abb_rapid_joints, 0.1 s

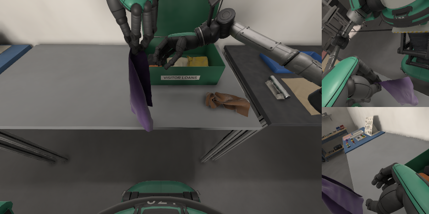R joints 83 38 -73 79 133 -63 1, 512 -3 225, -61 56 -55, 68 73 -1, 33, tips 16 23 125, 21 71 125, 4 71 125, -13 72 122, -27 74 109. L joints 103 34 -67 91 127 -100 -58, 411 59 333, 4 4 -100, 61 79 5, 0, tips 14 -42 125, 21 -52 126, 4 -50 126, -13 -47 122, -28 -49 110. Torso joints 232. Base. Head 0 46. Camera 139 0 474, 59 0 -81, 0 -100 0
T_ROB_R: MoveAbsJ [83.3,37.7,-72.5,78.9,133.2,-63.4,1.0], vmax, fine, tool0;
T_ROB_R: g_MoveTo 33.4;
T_ROB_R: Set_thumb [15.5,22.6,124.6];
T_ROB_R: Set_index [20.6,70.9,125.2];
T_ROB_R: Set_middle [4.1,71.0,125.4];
T_ROB_R: Set_ring [-12.6,71.5,121.9];
T_ROB_R: Set_little [-27.0,73.7,109.1];
T_ROB_L: MoveAbsJ [103.5,34.1,-66.6,91.3,127.3,-100.1,-57.9], vmax, fine, tool0;
T_ROB_L: g_MoveTo 0.0;
T_ROB_L: Set_thumb [14.3,-41.7,124.8];
T_ROB_L: Set_index [20.8,-51.8,126.1];
T_ROB_L: Set_middle [4.0,-49.8,125.9];
T_ROB_L: Set_ring [-12.7,-47.4,121.9];
T_ROB_L: Set_little [-27.8,-49.0,109.6];
Set_torso [232.2];
Set_base [0.0,0.0,0.0];
Set_head [0.0,45.7];

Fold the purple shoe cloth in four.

T_ROB_R: MoveAbsJ [83.8,35.8,-73.7,76.6,135.7,-63.3,0.1], vmax, fine, tool0;
T_ROB_R: g_MoveTo 33.2;
T_ROB_R: Set_thumb [15.3,22.1,124.5];
T_ROB_R: Set_index [20.6,71.9,125.2];
T_ROB_R: Set_middle [4.1,70.6,125.4];
T_ROB_R: Set_little [-27.0,73.5,109.1];
T_ROB_L: MoveAbsJ [103.4,31.3,-66.5,88.6,127.7,-103.7,-62.9], vmax, fine, tool0;
T_ROB_L: Set_thumb [16.4,-58.2,118.7];
T_ROB_L: Set_index [19.9,-41.5,122.2];
T_ROB_L: Set_middle [4.5,-44.0,123.1];
T_ROB_L: Set_little [-27.7,-49.0,109.6];
Set_base [0.1,0.0,0.0];
Set_head [0.0,45.6];
